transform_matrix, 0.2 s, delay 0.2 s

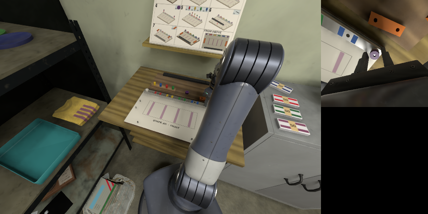R 413 -284 56, 0 1 -100, 25 -97 -1, 36. Base. Camera 15 131 601, 63 -18 -76, -28 -96 0
matrix: 0.969 0.246 0.003 0.413 0.246 -0.969 0.008 -0.284 0.005 -0.007 -1.000 0.056; gripper: 0.036
base: 0.000 0.000 0.000

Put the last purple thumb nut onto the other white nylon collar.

matrix: 0.951 0.268 0.152 0.429 0.270 -0.963 0.009 -0.273 0.149 0.033 -0.988 0.100; gripper: 0.041
